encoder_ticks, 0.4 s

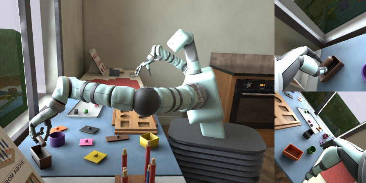R joints 26 93 23 115 130 -94 34, 481 -343 972, 0 0 -100, 86 50 0, 81, tips 13 -10 103, 18 89 104, 3 90 105. L joints 81 94 -59 80 92 -90 96, 603 571 883, 0 -1 -100, -55 -84 1, 6, tips 13 -26 104, 13 -53 105, 5 -37 57. Torso joints 104. Base. Camera 114 1103 1247, 26 -93 -26, -96 -28 5
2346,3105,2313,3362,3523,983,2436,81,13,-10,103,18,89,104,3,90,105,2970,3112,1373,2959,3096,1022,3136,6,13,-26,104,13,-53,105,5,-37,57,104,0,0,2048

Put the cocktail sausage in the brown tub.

2346,3105,2313,3362,3523,983,2436,81,13,-10,103,18,89,104,3,90,105,2952,3114,1368,2948,3081,1042,3144,0,14,-30,103,14,-50,104,5,-37,58,104,0,0,2048
